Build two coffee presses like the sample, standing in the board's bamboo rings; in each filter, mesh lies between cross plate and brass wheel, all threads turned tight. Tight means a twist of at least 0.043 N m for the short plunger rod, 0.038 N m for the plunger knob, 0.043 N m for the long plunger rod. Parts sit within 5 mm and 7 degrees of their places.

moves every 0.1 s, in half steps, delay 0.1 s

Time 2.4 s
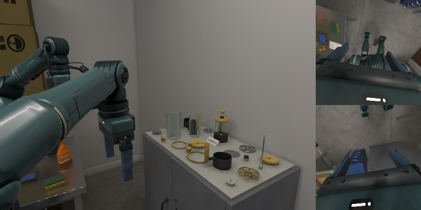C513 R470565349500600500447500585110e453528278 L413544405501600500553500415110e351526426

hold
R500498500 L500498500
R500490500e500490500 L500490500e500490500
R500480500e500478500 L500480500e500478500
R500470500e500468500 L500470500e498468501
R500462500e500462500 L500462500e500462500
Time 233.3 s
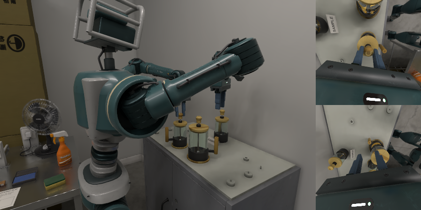C513 R565557453500600501436501423038e554501378 L525576492505599489404501472027e462510540

hold
L500502500
L500504500500508500500
L499504498501546494500e500502500
L497504499503588491500
L498506501503608486500
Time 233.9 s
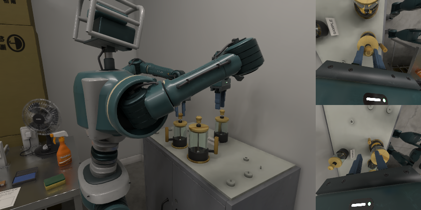C513 R565557453500600501436501423038e554502378 L525576492504599488400503494027e463511541

L501506502502610484500
L501506502503610483500
L501506502503612483500e497516507
L500506500502614484500
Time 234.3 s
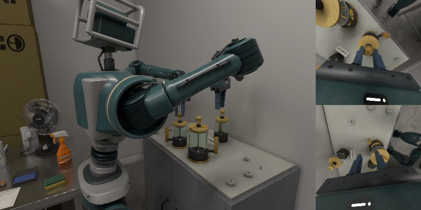C513 R565557453500600501436501423038e554501378 L524576492503599489428509568027e463515542

L500506500502612484500
L501506502500610486500
L501506502500612486500e494516506
L501506502501612487500
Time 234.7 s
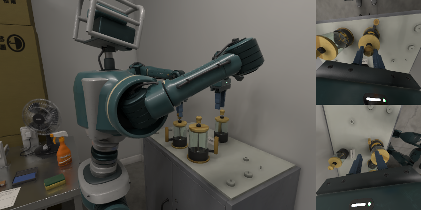C513 R565557453500600501436501423038e554501378 L525576493504599490513509599027e462518543

L500506500501612487500
L501506502501612487500
L501506504504612488500e499512503
L502506503504612488500
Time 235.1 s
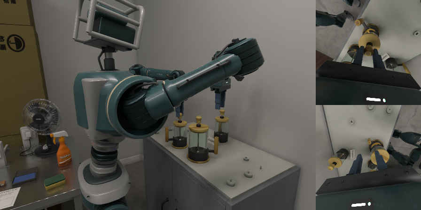C513 R565557453500600501436501423038e554501378 L525576493504599489575504566027e462521543

L504506502504612488500
L504506502505612485500e501512502
L504504502505612485500
L506504501505610485500
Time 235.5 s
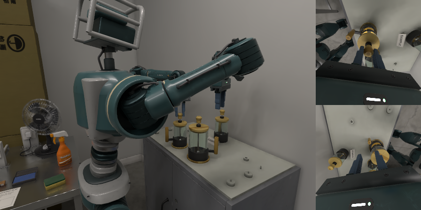C513 R565557453500600501436501423038e554501378 L525577493504599489599495489027e463523543

L507504500503612483500
L506504498501612483500e497508502
L505502497501612483500
L505502497501612483500
